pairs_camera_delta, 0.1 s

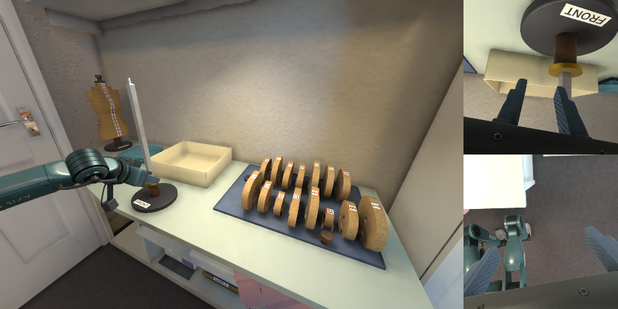R 413 157 162, 0 91 41, 97 10 -22, 110. L -272 79 562, 18 26 95, -95 -22 24, 36. Base. Head 14 24. Camera 431, 0 -91 -41

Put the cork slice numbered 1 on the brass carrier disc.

R: position x=+0 y=+0 z=+0 | L: position x=+23 y=-1 z=-28 rotation rx=+0.5 ry=+4.8 rz=+7.6 | head pan=+0.2 tilt=+0.0
